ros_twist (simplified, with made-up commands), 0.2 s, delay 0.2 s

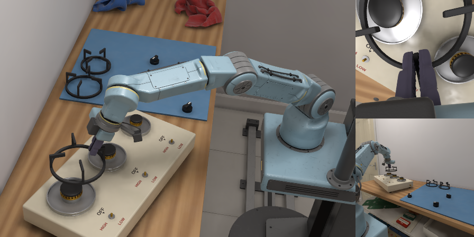R 683 427 196, 35 17 -92, 43 -90 0, 5. Base. Camera 427 1519 1252, 3 -77 -64, -99 -12 9

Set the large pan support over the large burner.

twist: {linear: {x: 0.000, y: 0.000, z: 0.000}, angular: {x: 0.00, y: 0.00, z: 0.00}}
gripper: {position: 0.000}
cmd_vel: {linear: {x: 0.000, y: 0.090}, angular: {z: 0.00}}
